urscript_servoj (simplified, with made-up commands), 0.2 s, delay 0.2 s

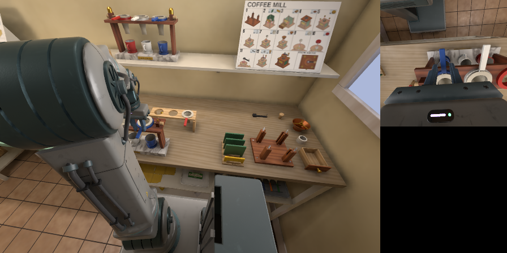R joints 79 1 13 120 -1 59 -156, 205 -332 1079, -1 0 -100, 100 1 -1, 29. Torso joints 520. Base. Head -83 46. Camera -67 69 1532, 8 -69 -72, -99 -12 0
servoj([1.3861, 0.0139, 0.2333, 2.0962, -0.0090, 1.0358, -2.7304])
rq_move(187)
set_torso([0.520])
set_base([0.000, 0.000, 0.0000])
set_head([-1.4490, 0.7998])

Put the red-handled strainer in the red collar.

servoj([1.3933, -0.0149, 0.2003, 1.9855, -0.0014, 1.1756, -2.5948])
rq_move(180)
set_base([0.000, 0.000, -0.0005])
